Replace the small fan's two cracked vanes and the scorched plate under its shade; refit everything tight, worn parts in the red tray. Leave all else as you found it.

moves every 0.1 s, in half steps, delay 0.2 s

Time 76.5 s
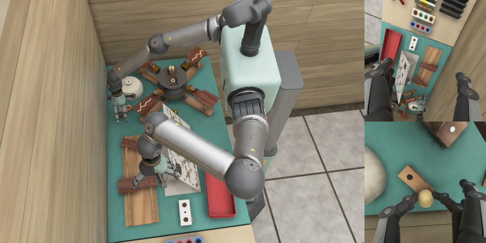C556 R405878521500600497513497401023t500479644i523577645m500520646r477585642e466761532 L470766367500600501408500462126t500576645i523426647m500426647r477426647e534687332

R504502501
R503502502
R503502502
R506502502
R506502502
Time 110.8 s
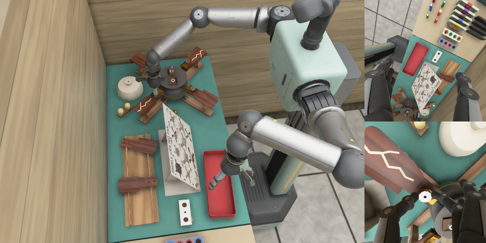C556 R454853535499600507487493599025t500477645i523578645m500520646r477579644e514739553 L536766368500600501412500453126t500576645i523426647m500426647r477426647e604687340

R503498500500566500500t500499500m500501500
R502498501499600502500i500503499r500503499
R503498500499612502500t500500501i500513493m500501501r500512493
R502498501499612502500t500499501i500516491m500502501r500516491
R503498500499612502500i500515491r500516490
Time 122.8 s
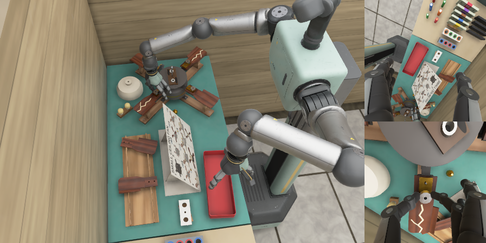C556 R455853537507600499595493471019t500481644i523578645m500518646r477578645e516753549 L536766369500600500412500453126t500576645i523426647m500426647r477426647e603687340

R501496488498386499500
R504496488498384499500
R505496489498382499500
R507498490498384499500
R507498493500386497500
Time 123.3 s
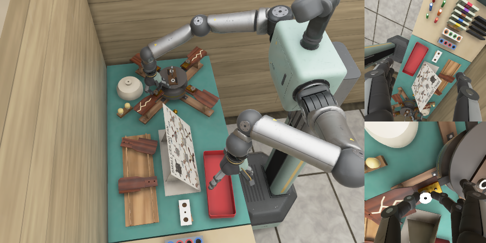C556 R454853536505600505570493571019t500481644i523578645m500518646r477578645e514746549 L536766369500600500412500453126t500576645i523426647m500426647r477426647e604688340

R509498494500384497500
R510498497501400498500t500508497m500488496
R510498500500432500500t500499500m500499500
R510498503500462500500m500501500
hold
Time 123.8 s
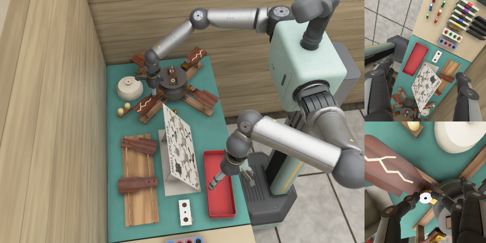C556 R453853535499600507486493599021t500480644i523578645m500519647r477578645e514740553 L536766368500600501412500453126t500576645i523426647m500426647r477426647e604688340

R506500502501496498500t500500499
Rt500499500m500500499
Rt500497500m500504500
R503498502t500497500m500504500
Rt500497500m500503500
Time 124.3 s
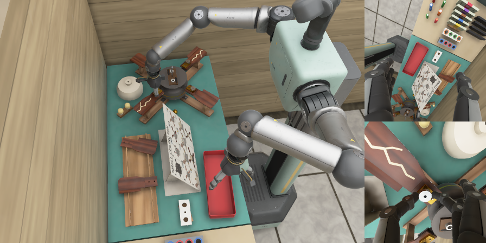C556 R454853535499600507479493598026t500478645i523578645m500521646r477578645e514739553 L536766368500600501412500453126t500576645i523426647m500426647r477426647e604688340

Ri500502499m500501500r500502499
Ri500513493r500513493
Ri500516490r500514492
R500498500i500516489r500514492
Rt500499500i500513491r500513491
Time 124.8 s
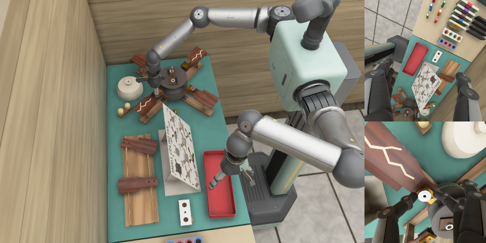C556 R454853535499600507480493598031t500475645i523585642m500524646r477585642e514739553 L536766368500600500412500453126t500576645i523426647m500426647r477426647e604688340

Ri500510493r500510492
Rr500507494
Ri500502498
R503498500499508502500
R503498500499546502500
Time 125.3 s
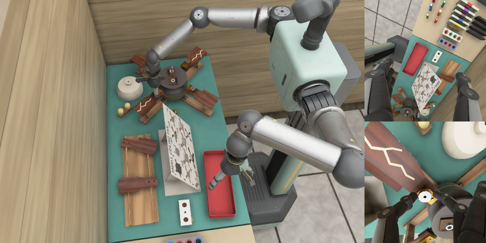C556 R454853535499600507479493598032t500474645i523602630m500524646r477601630e514739553 L536766368500600501412500453126t500576645i523426647m500426647r477426647e604688340

R503498502499588502500i500503497
R502498501499606502500
R503498500499608502500
R503498500499610502500
R504498501500612500500
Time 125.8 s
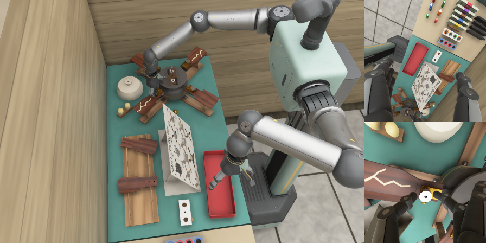C556 R454853535503600506551493586032t500474645i523600631m500524646r477602630e514745550 L536766368500600501412500453126t500576645i523426647m500426647r477426647e604688340

R504498501500610500500
R504498501499612502500
R504498501500610503500
R506500502502610501500
R506498502499612502500
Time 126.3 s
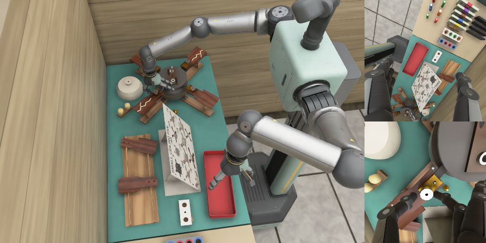C556 R454853535507600500600493499032t500474645i523600631m500524646r477602630e515751548 L536766368500600501412500453126t500576645i523426647m500426647r477426647e604688340

R506498502499610502500
R506498502499610502500
R506500499499608502500
R504500501499610502500
R503498500499612502500
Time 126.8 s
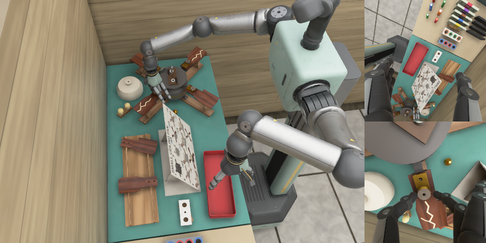C556 R454853535504600494559493419032t500474645i523600631m500524646r477602630e517754554 L536766368500600501412500453126t500576645i523426647m500426647r477426647e604688340

R503498500499612502500
R504498501500612500500
R506498499499612502500
R504498498499610502500
R503498500499608502500t500501500
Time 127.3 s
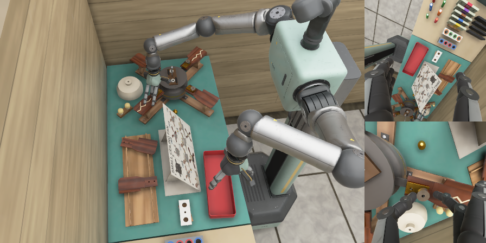C556 R454853535497600494460493409033t500473645i523600631m500524646r477602630e522760561 L536766368500600501412500453126t500576645i523426647m500426647r477426647e604688340

R501498498499610502500
R503498500499612502500
R501498498500606500500t500501500i500502498m500499500
R503498500500580500500t500505500m500495500
R503498500502554501500
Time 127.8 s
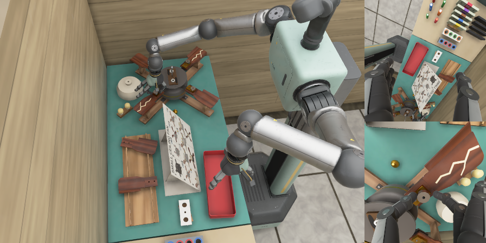C556 R454853535493600499400493496032t500474645i523600631m500524646r477602630e525766562 L536766368500600500412500453126t500576645i523426647m500426647r477426647e604687340

R504498501502526501500t500505500m500495500
Rt500499500m500495500
R502498501t500501500m500498500
Rt500506498i500501499m500492497r500498502
R502498501500492500500t500508497i500497502m500491496r500494505
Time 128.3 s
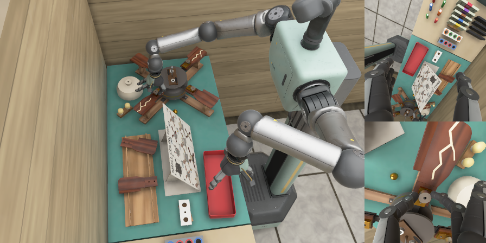C556 R454853535493600502403493521024t500476645i523600632m500518647r477602630e525767561 L536766368500600500412500453126t500576645i523426647m500426647r477426647e604687340

R503498502500452500500i500494505
R503498502498410499500t500508498i500494505m500491497r500494505
R502498504498392499500t500509498i500496503m500491497r500494505
R500498503500386500500t500510497i500497502m500488496r500493505
R499498504500384500500t500513496i500497502m500487495r500493505e485472497
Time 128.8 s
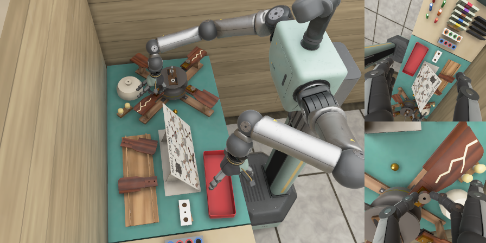C556 R454853535494600498403494477020t500478644i523593637m500516645r477596635e525766562 L536766368500600501412500453126t500576645i523426647m500426647r477426647e604687340

R498498503500386500500t500514495m500485494r500496503
R495498504500384500500t500516495i500498501m500483493r500496502
R493496503500384500500t500518494i500498501m500481492r500498501
R492496501500386500500i500497502
R491496499498386499500t500517494i500496502r500497502
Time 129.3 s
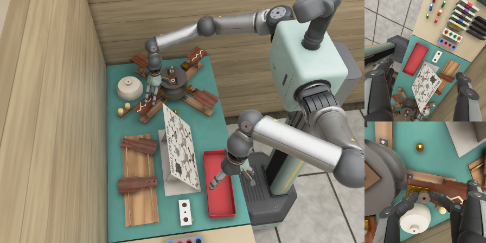C556 R456853535499600493483493402019t500478645i523588640m500515645r477587641e522759561 L537766368500600501412500453126t500576645i523426647m500426647r477426647e603687340

R491496499497384500500r500496502
R491496496499386502500
R492496494499386502500i500497501m500479491
R491496491500384500500i500497502r500498501
R493496490500384500500i500496502r500497501
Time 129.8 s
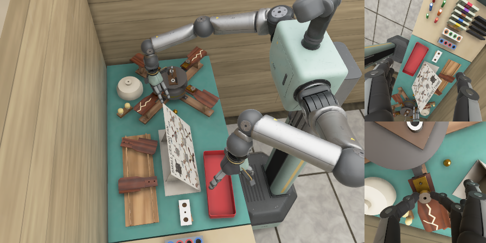C556 R455853536505600495570493429019t500479644i523584643m500516646r477583643e518755555 L536766369500600500411500453126t500576645i523426647m500426647r477426647e603687340

R495496489497384500500
R498496489497386500500
R501496488500382500500t500514495r500497501
R503496490500382500500
R504494491498384499500
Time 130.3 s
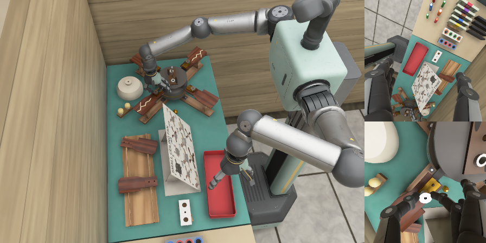C556 R454853536507600502596493527019t500480644i523579645m500517646r477580644e515751548 L536766369500600500412500453126t500576645i523426647m500426647r477426647e603687340

R504494491498386499500
R505492494500390497500e496470505
R506492495498418499500e495474504
R507494497500448500500
R506496499500474500500
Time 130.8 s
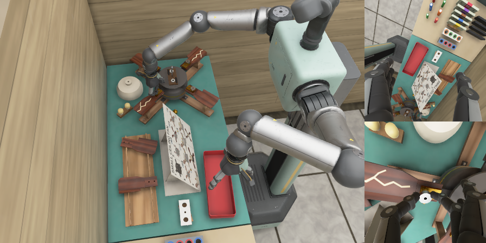C556 R454852535502600507526493596019t500480644i523579645m500517646r477578645e514744551 L536766368500600500412500453126t500576645i523426647m500426647r477426647e604688340

hold
R502498501500498500500
hold
hold
hold
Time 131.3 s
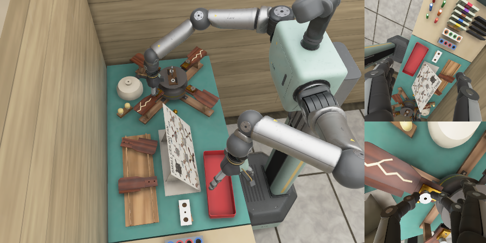C556 R454852535501600507509493599019t500480644i523579645m500517646r477578645e514741552 L536766368500600501412500453126t500576645i523426647m500426647r477426647e604688340

hold
R505498504
hold
hold
hold
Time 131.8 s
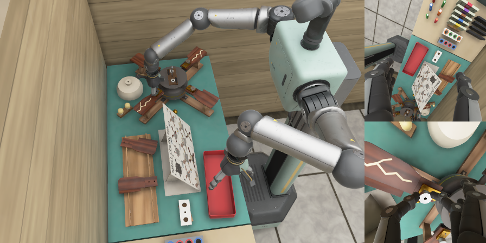C556 R454852535501600507509493599019t500480644i523579645m500517646r477578645e514741552 L536766368500600501412500453126t500576645i523426647m500426647r477426647e604688340

R503490502t500513495i500499500m500477490
R504482501
R506478499500504500500
R508480499500510500500
R517486490499522502500
R526494481499538502500
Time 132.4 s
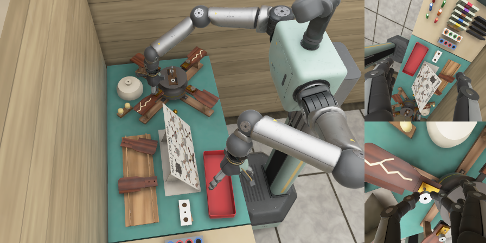C556 R455848535501600507512493599018t500480644i523578645m500517646r477578645e514739554 L536766368500600501412500453126t500576645i523426647m500426647r477426647e604688340

R537498472500556500500
R545500466500568500500
R548504461499574502500
R551512460499580502500
R551528460500582500500
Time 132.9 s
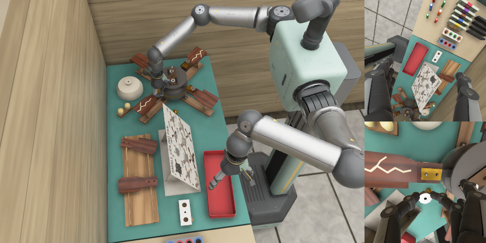C556 R463848528504600506555493583018t500480644i523578645m500517646r477578645e515740558 L536766368500600501412500453126t500576645i523426647m500426647r477426647e604688340

R551546460498580499500
R548566461499578502500
R544580463499572502500
R539588469499558502500
R528588478499544502500
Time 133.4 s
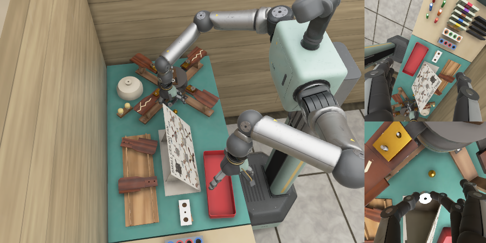C556 R476860517507600502597493524018t500480644i523578645m500517646r477577645e518751560 L536766368500600501412500453126t500576645i523426647m500426647r477426647e604687340

R517576487499528502500
R508562496500512500500
R504544501
R503524500
R500508500499500502500
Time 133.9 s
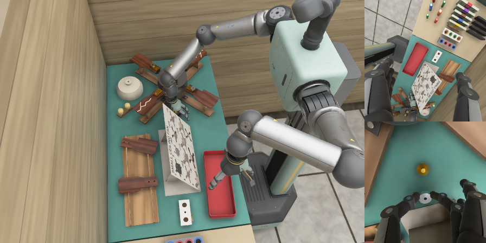C556 R481882513507600500600493495018t500480644i523578645m500517646r477577645e522767552 L536766368500600501412500453126t500576645i523426647m500426647r477426647e604687340

hold
R502498504
hold
hold
R502502504
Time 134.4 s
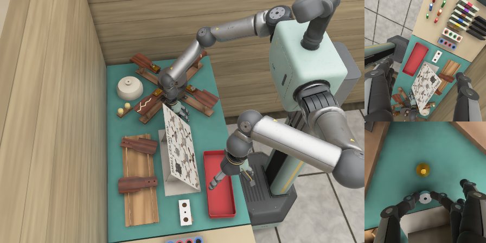C556 R481883513507600499600493495018t500480644i523578645m500517646r477577645e522767552 L536766368500600501412500453126t500576645i523426647m500426647r477426647e604688340

R503504510
R504504508
R502504504
R502504501
R502502501
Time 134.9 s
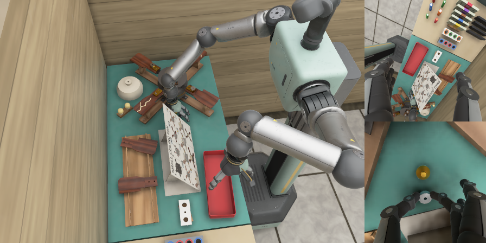C556 R481884514507600499600493495018t500480644i523578645m500517646r477577645e523768552 L536766368500600501412500453126t500576645i523426647m500426647r477426647e604687340

R502502501
R502502501
R503504502
R503504502
R502504501
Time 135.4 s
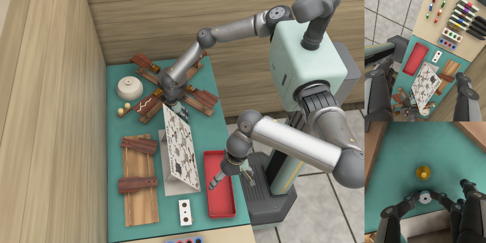C556 R481885513507600499600493495018t500480644i523578645m500517646r477577645e523769551 L536766368500600501412500453126t500576645i523426647m500426647r477426647e604687340

R502498501
hold
hold
hold
hold
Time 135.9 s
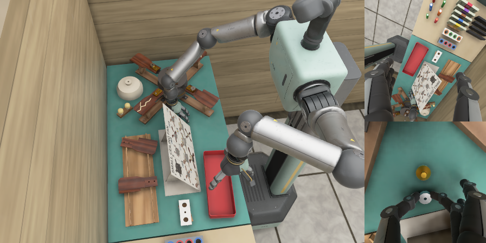C556 R481886513507600499600493495018t500480644i523578645m500517646r477577645e523769551 L536766368500600501412500453126t500576645i523426647m500426647r477426647e603687340

hold
Rt500510497m500482493
Rt500503499m500494498
R503498502t500499500m500501500
hold
hold
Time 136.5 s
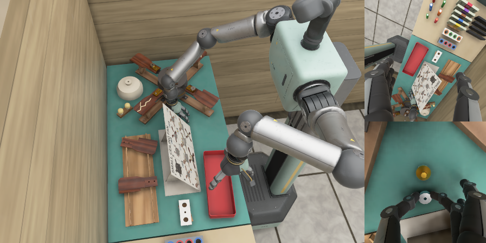C556 R481886513507600499600493495020t500479645i523578645m500517646r477577645e523769551 L536766368500600501412500453126t500576645i523426647m500426647r477426647e604687340

Rt500499500m500500499
R502498501t500497500m500502500
Rt500493500i500508496m500507500r500508496
Ri500514492m500508500r500514492
Rt500496500i500514492m500505500r500514492
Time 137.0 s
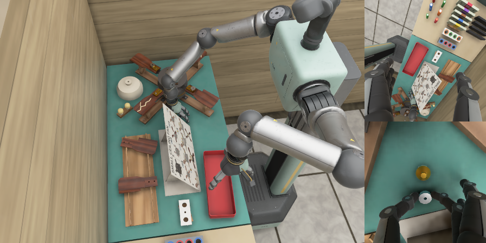C556 R481886514507600499600493495024t500477645i523578645m500519646r477577645e523769551 L536766368500600501412500453126t500576645i523426647m500426647r477426647e603687340

Rt500499500i500513491r500513492
Ri500511492r500510493
Ri500509493r500508494
Rr500507495
Ri500503497
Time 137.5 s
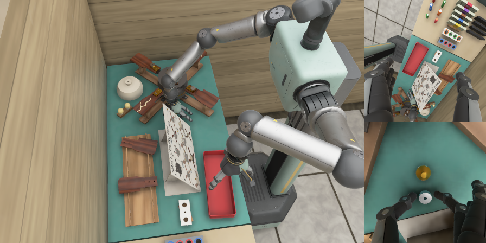C556 R481886513507600499600493495036t500472645i523598633m500526646r477597634e523769551 L536766368500600501412500453126t500576645i523426647m500426647r477426647e604687340

hold
hold
hold
R500498503
hold
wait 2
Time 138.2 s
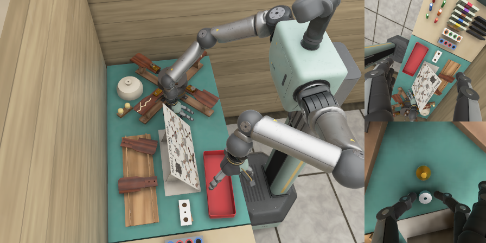C556 R481886514507600499600493495036t500472645i523602629m500526646r477602629e523769551 L536766368500600501412500453126t500576645i523426647m500426647r477426647e604687340

R502490501
R502480501
R503460502500502500500
R505442504500504500500
R506424512500516500500
R510414524500528500500
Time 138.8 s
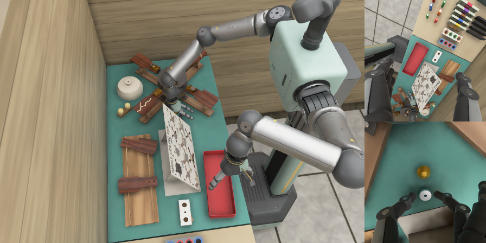C556 R481881514507600499600493495036t500472645i523602629m500526646r477602629e522766553 L536766368500600501412500453126t500576645i523426647m500426647r477426647e604687340

R513410537500544500500
R513408547498560499500
R516410553497570500500e523458574
R516408556500574500500e521436570
R518410557500576500500e522428562
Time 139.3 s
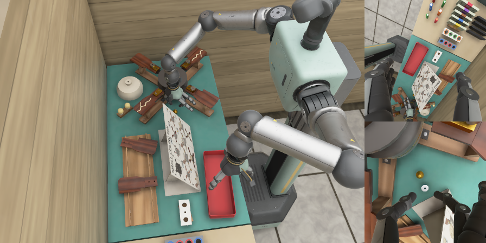C556 R483856522506600496590493456036t500472645i523602629m500526646r477602629e527754576 L536766368500600501412500453126t500576645i523426647m500426647r477426647e604688340

R518414557500576500500e528430560
R519430556498576499500e530444551
R517446554498576499500e535460547
R516464556500576500500
R516480556500578500500
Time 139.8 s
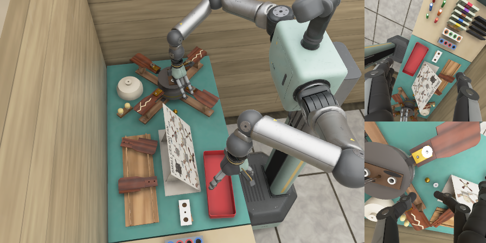C556 R487835536502600494546493411036t500472645i523602629m500526646r477602629e533739590 L536766368500600501412500453126t500576645i523426647m500426647r477426647e603687340

R516492556500576500500
R518498557500576500500
R516498556500576500500
R517500554500576500500
R517500554500576500500
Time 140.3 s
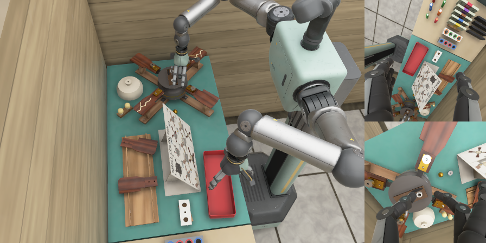C556 R491830553497600494470493405036t500472645i523602629m500526646r477602629e547737603 L536766369500600500412500453126t500576645i523426647m500426647r477426647e603688340

R517498554499576502500
R516498556499576502500e536492521
R516500556500576500500e532490518
R516506553500576500500e527494514
R517512554500576500500
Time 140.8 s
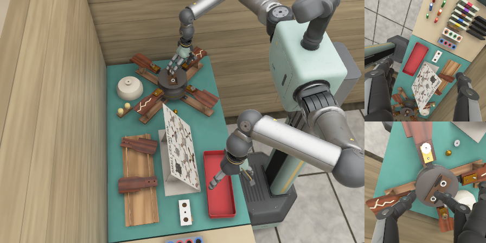C556 R494830568494600496414493449036t500472645i523602629m500526646r477602629e558736609 L536766369500600500412500453126t500576645i523426647m500426647r477426647e603687340

R516518553500576500500
R516526553500576500500
R516534553502574501500
R516538553502572501500
R514536545499564502500
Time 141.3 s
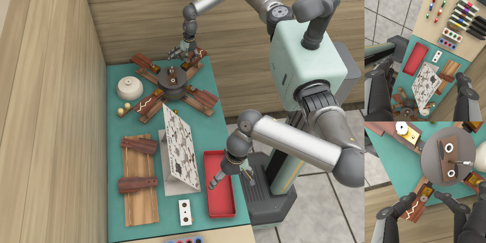C556 R498835582493600500401493511036t500472645i523602629m500526646r477602629e564736612 L536766369500600500412500453126t500576645i523426647m500426647r477426647e603687340

R512528538499552502500
R510520527502538501500
R507510515502522501500
R504504505500510500500
hold
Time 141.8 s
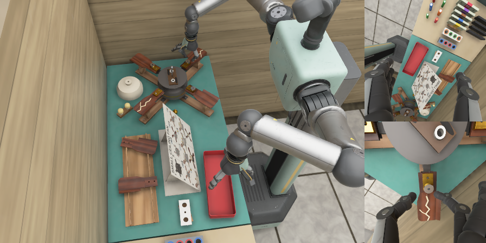C556 R501844594494600504422493562036t500472645i523602629m500526646r477602629e566738613 L536766369500600500412500453126t500576645i523426647m500426647r477426647e603687340

hold
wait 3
R502498497
hold
hold
hold
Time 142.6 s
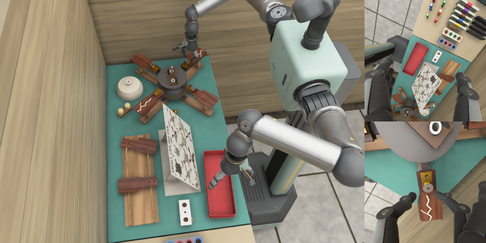C556 R501844594495600504424493564036t500472645i523602629m500526646r477602629e566738613 L536766369500600500412500453126t500576645i523426647m500426647r477426647e603687340

R495510506500516500500
R488524513502530501500
R490532510502530501500
R498532503500522500500t500501500m500499500
R503524500500512500500t500505500m500496500
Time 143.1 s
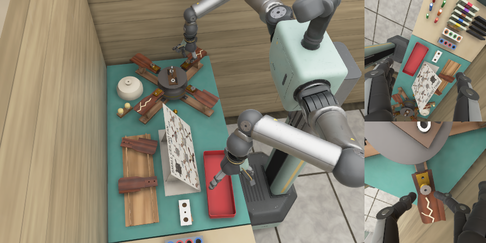C556 R499849596495600505435493576036t500472645i523602629m500526646r477602629e563740611 L536766369500600500412500453126t500576645i523426647m500426647r477426647e603687340

R504514498t500508500m500492500
R503506500t500505500m500496500
Rt500508498i500499501m500489497r500498501
Rt500517493i500498502m500474489r500496503
Rt500527487i500496504m500461478r500494505
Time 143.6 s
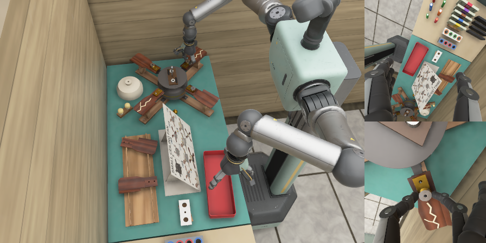C556 R499853596496600506439493579024t500478645i523602629m500520646r477602630e562742611 L536766369500600500412500453126t500576645i523426647m500426647r477426647e603687340

Rt500528486i500494505m500460476r500494505
Rt500529486i500494505m500460476r500494505
Ri500494505r500493505
Ri500493505m500460475r500493504
Rt500528486i500493504r500493504
